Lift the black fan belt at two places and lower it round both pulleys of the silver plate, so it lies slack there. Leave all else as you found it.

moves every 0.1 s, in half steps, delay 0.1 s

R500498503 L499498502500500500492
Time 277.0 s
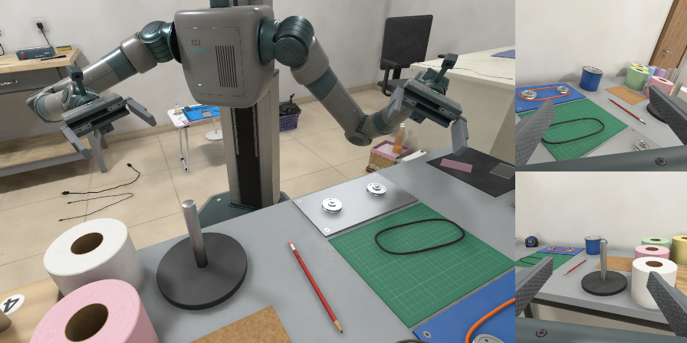C532 R428557376568507427427517434128e319570478 L577560373456507411417459538128e590613494

L494500498502500497500
L484502491506502492474
L469508479511504483500
R499498502 L451516465517506475482
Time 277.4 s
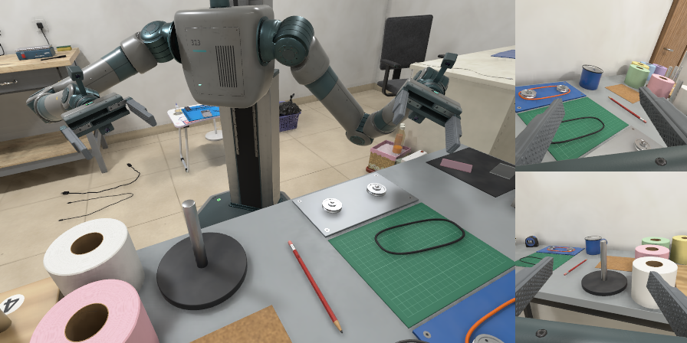C532 R428557376568507427427518434128e319570478 L575561372455511411416461537102e592611493

L437524457523508467500
L431530452526510462481
L431536452528510461500
L434542455528510461482
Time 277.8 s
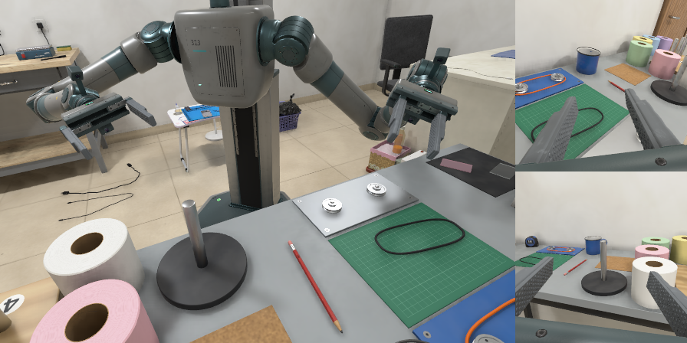C532 R428557376568507427427518434128e319570478 L565565364455530416412471537065e603601484

L437548457528510461500
L440554460526510459485
L443562462526510459500
L447566464526510459500
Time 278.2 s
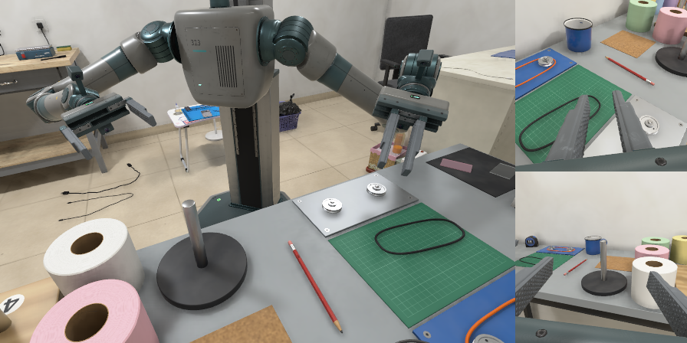C532 R428557376568507427427518434128e319570478 L556574357459550424409485539032e613588471

L453570469526510462500
L459568474525508464500e539398409
L469560481520506470500
L478546489513504480500
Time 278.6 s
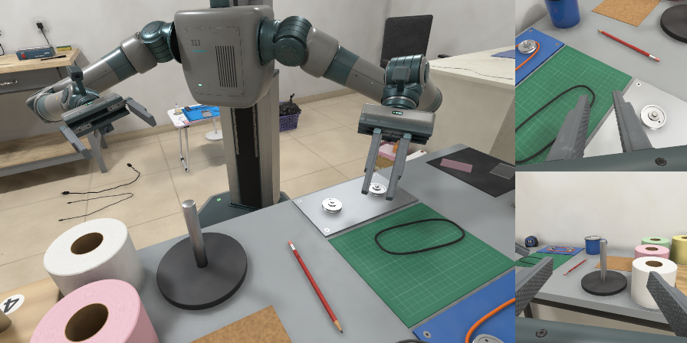C532 R428557376568507427427518434128e319570478 L549584352467567433409497542032e619574458

L488528496
hold
hold
L499500502
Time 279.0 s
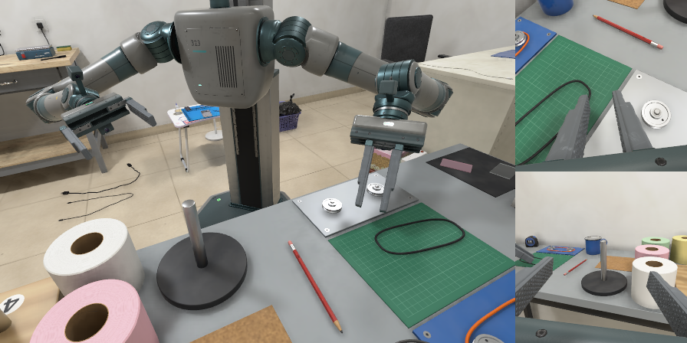C532 R428557376568507427427518434128e318570478 L548588351470570436410500543032e620570455

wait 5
L499494504
hold
hold
hold
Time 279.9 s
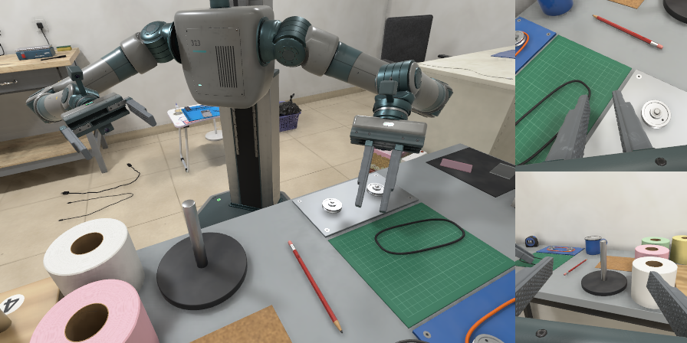C532 R428557376568507427427518434128e318570478 L548588351470570436410500543032e620570455

L499498502500500500492
L499500492
L500504480
L501512463
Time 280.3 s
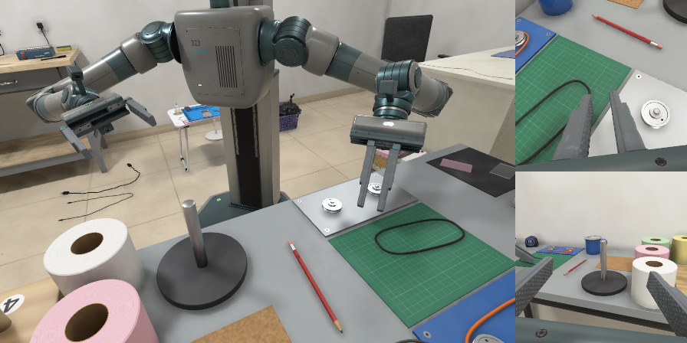C532 R428557376568507427427518434128e318570478 L548588351470570436410500543024e620570454

L502522451
L500528450501500498500
L502532458
L501526473
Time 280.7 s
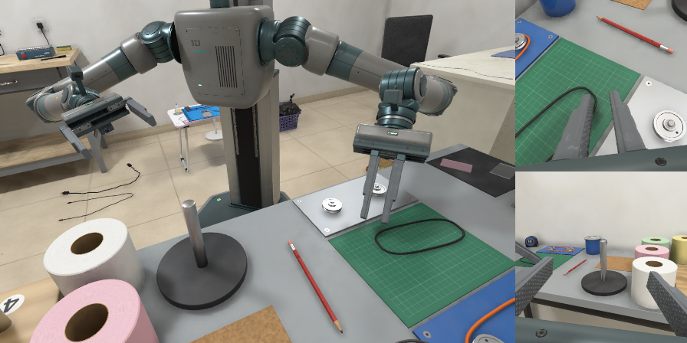C532 R428557376568507427427518434128e318570478 L548592344470571436410500543024e620566449

L501522486
hold
hold
hold
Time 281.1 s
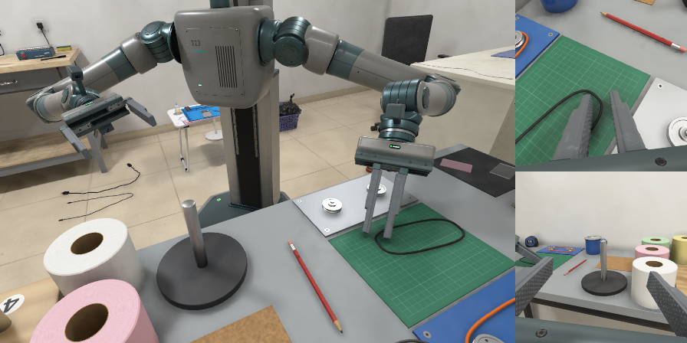C532 R428557376568507427427518434128e318570478 L548595341470571437410500543024e620566448

hold
hold
L499498502500500500476
hold
hold
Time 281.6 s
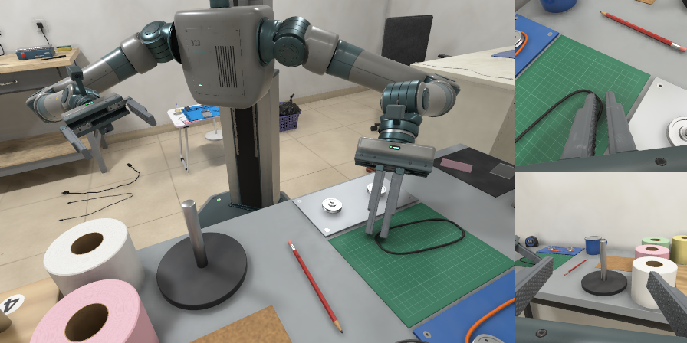C532 R428557376568507427427518434128e318570478 L548595341470571437410500543002e620566448

hold
R502498501500500500495 L497498500
R516498495500500503500 L490492500e503484490
R537498488504500505487 L477488497e501472476
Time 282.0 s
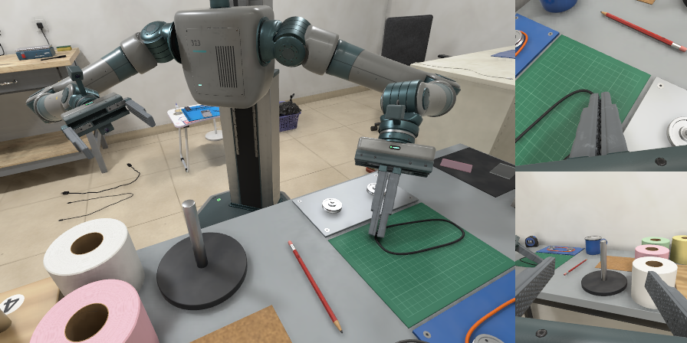C532 R429557376568507427427517434123e319570478 L548595341470571437410500543002e620566448

R572500475507500510500 L448484493e502450454
R599500465509500514488 L423486489e499422429
R609502462509500514500 L416490489e497414422
R603504463509502514500 L424496490e493426430
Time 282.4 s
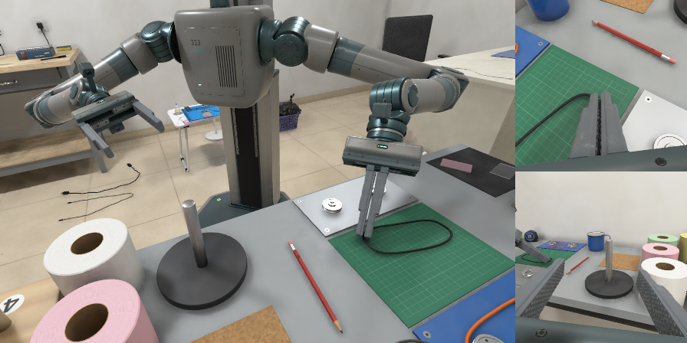C532 R441557371568514428426516434098e327571463 L538594339470571436410500543002e620556439

R594502466509502514487 L438500493e484472442
R599504465509502514500 L450502497e479516459
R613506460509500517487 L460504497499502502518
R628512454511500518500 L473506499
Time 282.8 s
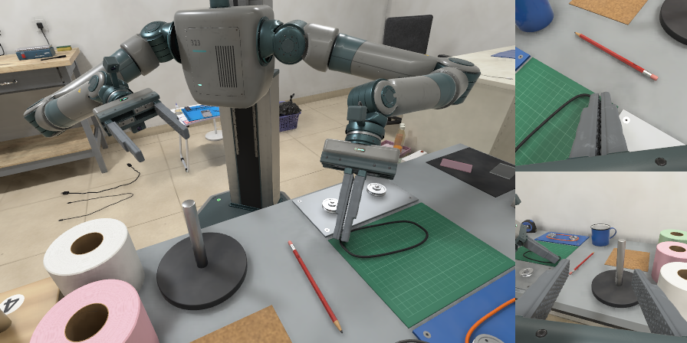C532 R457558365566523428425513435072e340570447 L530594338470571436410500543007e618554431

R635514452513500520488e625466382 L483502499499500502514
R636518453513502520500e632464389 L493488502500500500500
R634522453513502520487e636462400 L499472504500500500503
R623524458511502518500e629464417 L515454507
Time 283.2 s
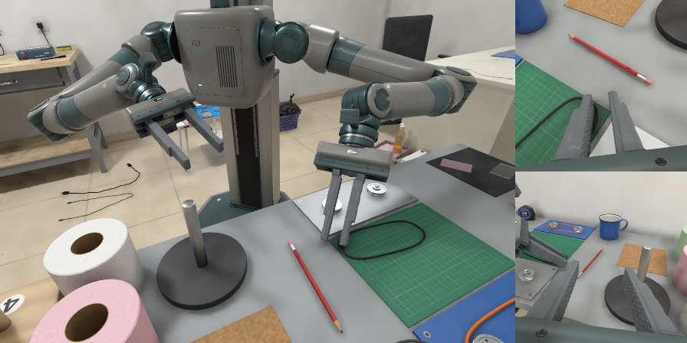C532 R478561357563534430424510436047e359565429 L528594337470571436410500543024e616557430

R609524462509500517500e617466433 L534442511503500500500e521444519
R598524467509500514487e607470446 L551436516504502498503e521472531
R595526467509500514500e605472452 L571444522507502498500e510542546
R597532466509500514500e610474458 L592456528507502498500e502588557
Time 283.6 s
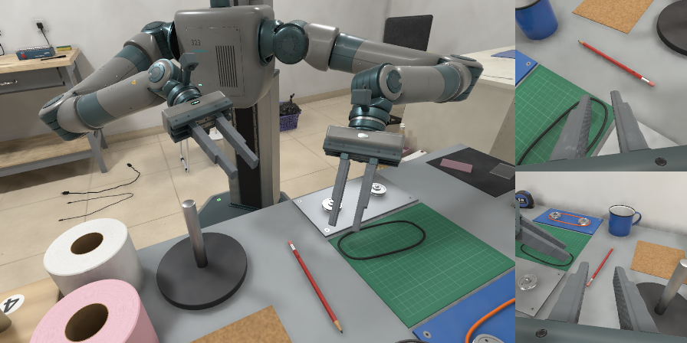C532 R494565351559543432423506437034e376560420 L534585339470572438410500543027e619552434

R602538462509502517500e618474461 L613472533508502496504e497600566
R610548461509502517500 L632480538509502494500
R610556461511502518500 L641490542510502493500
R606564463511500518497 L641496542510502493500
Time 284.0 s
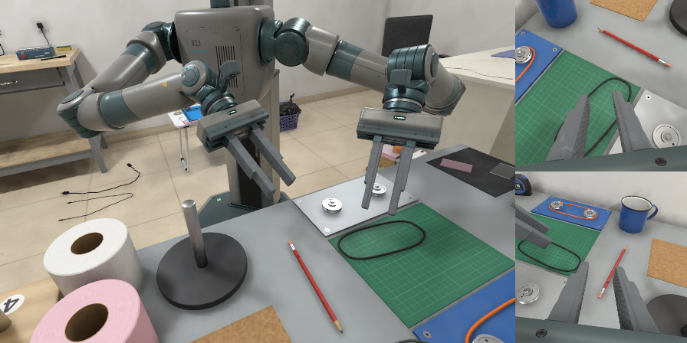C532 R511573344555552434422503437034e395556414 L553582344470575441410500545031e619567444

R593562468511500516500 L626504539510502493500
R568552477 L597508531
R544536486 L564508521505500496500
R520520493
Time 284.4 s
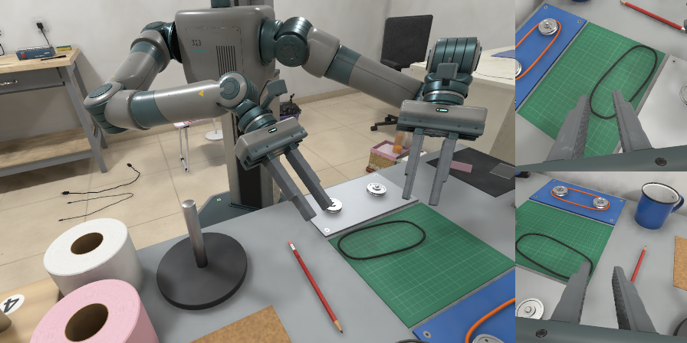C532 R523581340551559437422500437031e410554413 L570583349471578445411500546031e618574452

L515502507
hold
L503498502501500498500
L500498503
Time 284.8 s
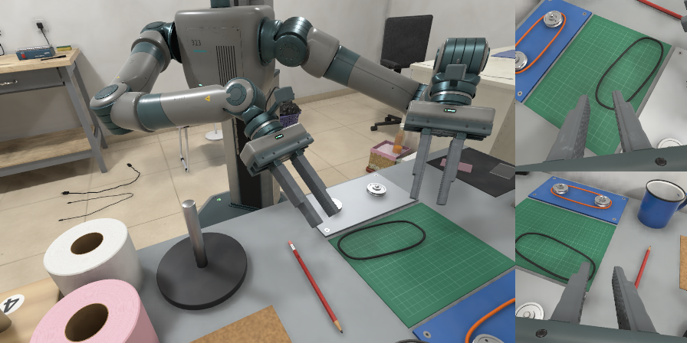C532 R524583339551559437422500437031e412554413 L572583349472579445411500545031e618574453

hold
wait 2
R499496504
R499494504
hold
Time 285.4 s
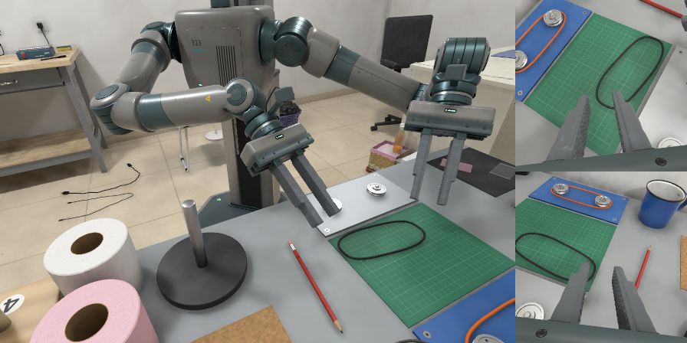C532 R525583339551559437422500437031e412554413 L572583349472579446411500545031e618574452

R498496503
hold
hold
R505504496499500502493 L496502495500498500493
R513510490 L494510488500496500500
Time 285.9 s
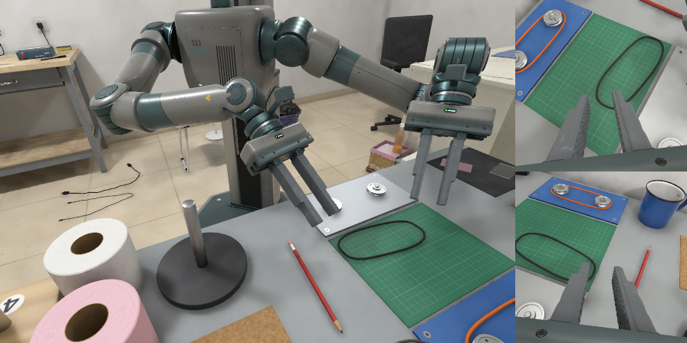C532 R524583339551559437422500438024e412554413 L572583349472579446411500545030e618574452

R525520481 L491522476500494500500
R532530474 L491532468500492500500
R536538469498498499500 L491540466497490500500
R536544472 L493544467497490500500
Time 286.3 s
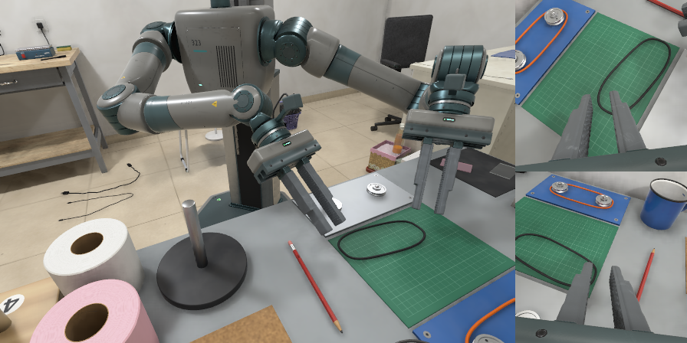C532 R529587335551559437422500437024e418555413 L570588344474580445409500542024e618573450

R528546476 L494544475497490500500
R522544484 L496542482
R512534491 L496532489
R505524496500500500500 L498524496500498500500
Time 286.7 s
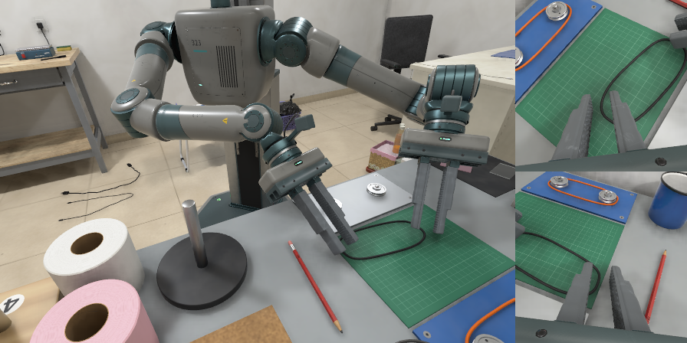C532 R533594332551559437423500437024e423558414 L570595341477579444408500538024e617575450

hold
R499506502 L499504502
hold
hold
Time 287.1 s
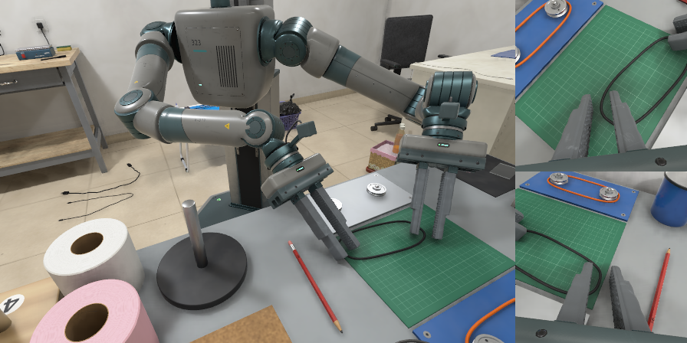C532 R533595332551558437423500437024e424559415 L570596340477579443407500538024e617576450

R499504502500500500476 L499504502500500500476
hold
hold
L499504502
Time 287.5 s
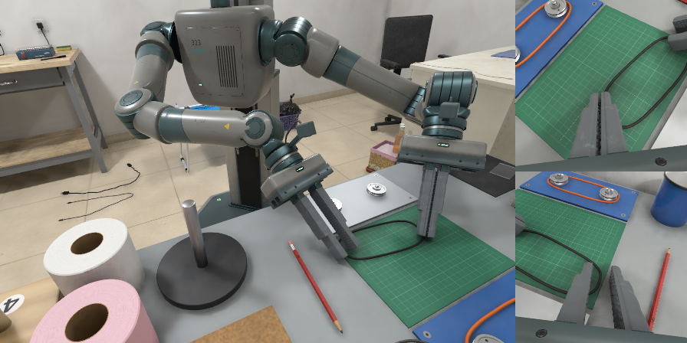C532 R533595332552558437423500437024e424559415 L570596340477579443407500538002e617576450

hold
hold
hold
hold
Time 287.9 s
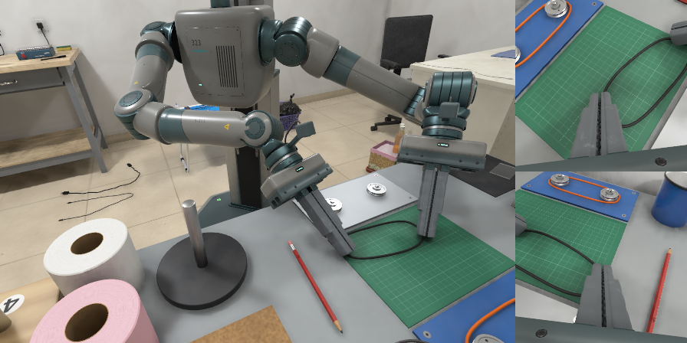C532 R533595332552558437423500436001e423559415 L570596340477579443407500538002e617576450

R497502500 L499502502
R499492502 L498490503
R496476505502498501500e500490497 L497472508
R493446520502494501500 L492442527501498498500
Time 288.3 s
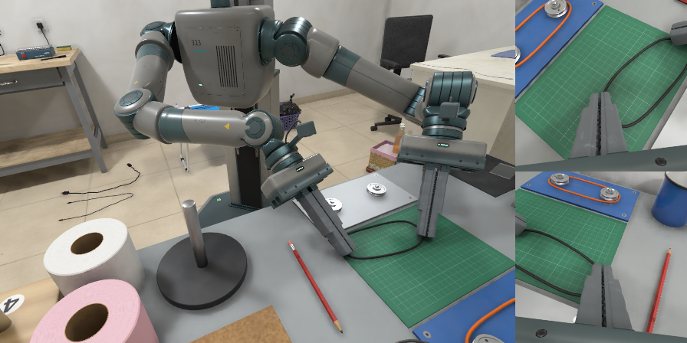C532 R533595332552558437423500436001e423559415 L570595340477579443407500538002e617575450

R487418543500490500500 L484414553500496500500
R479414574499488502500 L475416589500494500500
R472432599499488502500 L467436616
R470460613500488500500 L466466627501494498500
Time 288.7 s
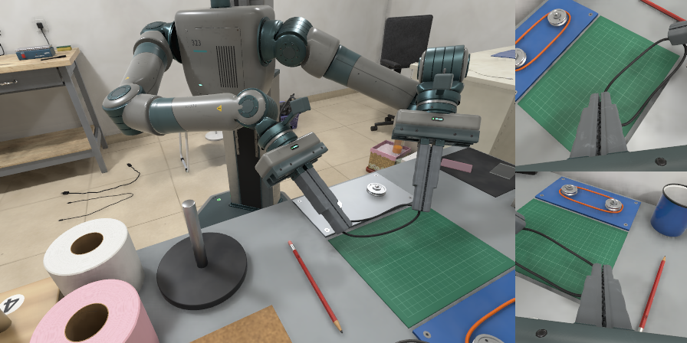C532 R531584340555558440426499432001e416554413 L567584351478579442406500535002e618575452

R470484613500490500500 L467488626e492540557
R474500593501492498500 L472502602503496500500
R479508570502494501500 L480508575
R488508542 L488508546
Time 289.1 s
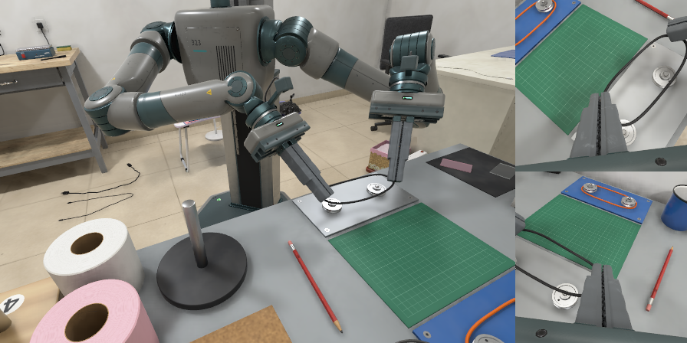C532 R527582355557558442429499429001e406556413 L562582367480579442406500533002e616581460

R494506521502496501500e495514504
Re500512503
hold
hold
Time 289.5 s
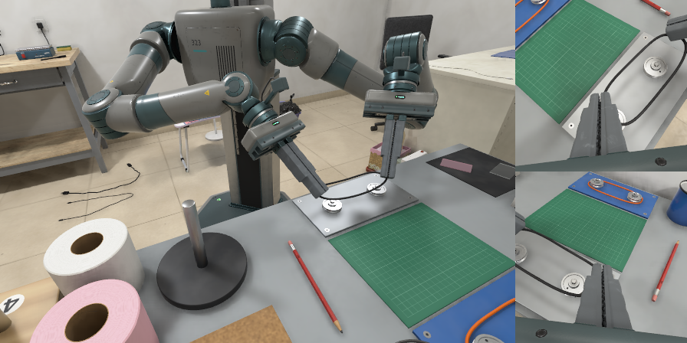C532 R526583357558559444430499428001e405558414 L562583370480579443406500533002e616582461

hold
hold
hold
hold
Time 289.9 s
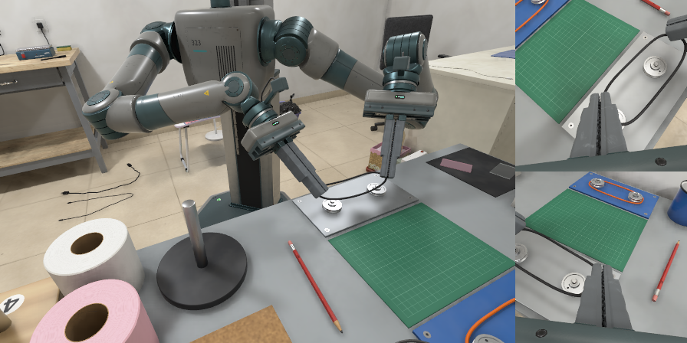C532 R526583357558559444431500428001e405558414 L562583370480579442406500533002e616582461

hold
hold
hold
hold
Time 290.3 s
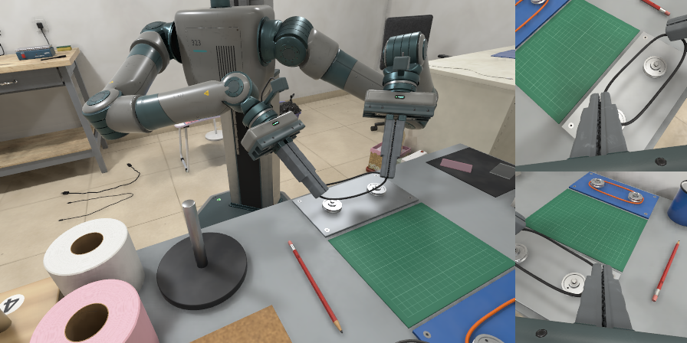C532 R526583357558559444431500428001e405558414 L562583370480579442406500533002e616582461

hold
R498506503 L497500500
R498516503 L496506502
R498532503 L494514501
R496542502 L496520502
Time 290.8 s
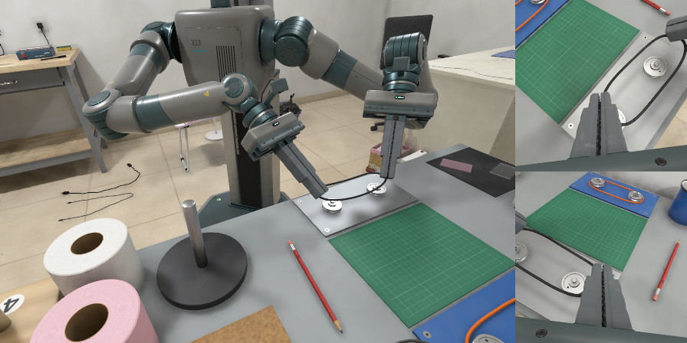C532 R526584357558559444431500428001e405559414 L561584370480579442406500533002e616583462

R496548502 L496522502
R496548502 L496522502
R498538503 L498518503
R498528503501500498512 L499512502
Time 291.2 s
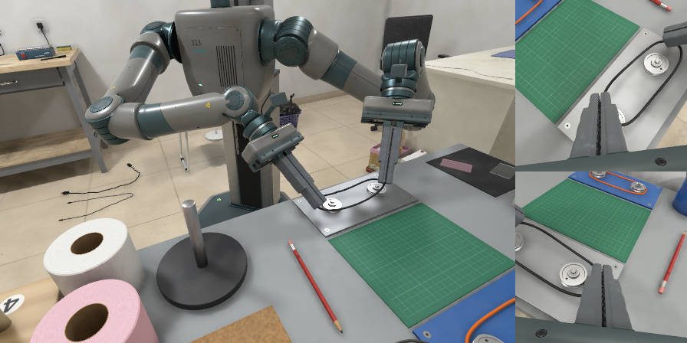C532 R526592357558559444431500428001e405564415 L561588370480579443406500533002e615585463

hold
hold
R499494502 L499498502498500499500
R499484502500500500519
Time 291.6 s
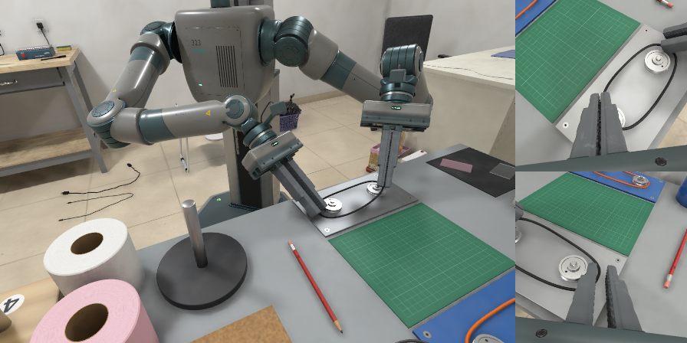C532 R526594357559559444431500428013e404565416 L561589370480579442406500533002e614586464

R499464502 L502498504
R506440509498498499540 L506498505497500500500
R500414513498498499540 L514496511492502504500
R509392524499496494540 L522496514484506508500
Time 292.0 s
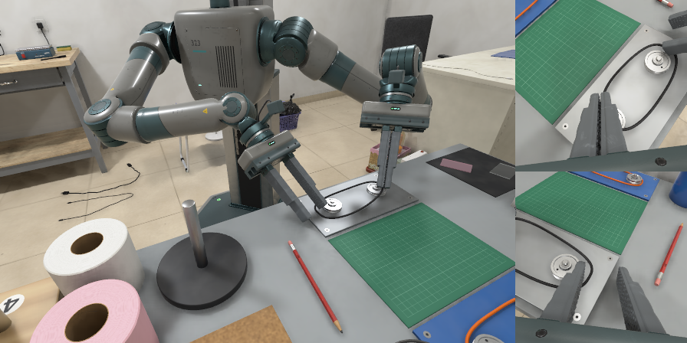C532 R522591356557560443430499429070e403560414 L560589369480579442406500534002e613587465

R484406518500500497540e483454489 L528500516473508512500
R459414517501502498540e462460494 L524502511467512513500
R443426519500500497519 L516506509465512513500
R439442524 L511510508466510512500
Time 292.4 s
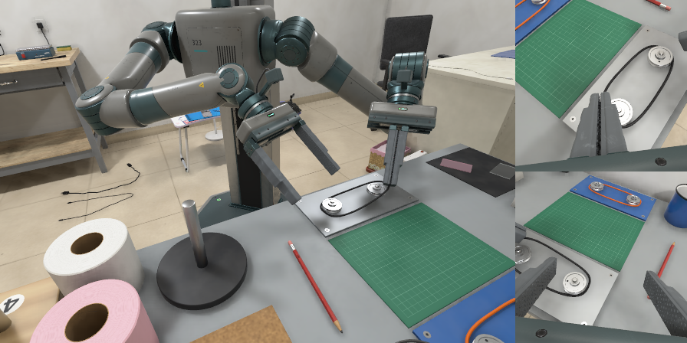C532 R522576359558559444431500428128e399553413 L565589372472569434407499538002e606599478

R450460522500500500500 L507512508472508511500
R464476518 L504510505480506507500
R479486511 L502506504
hold
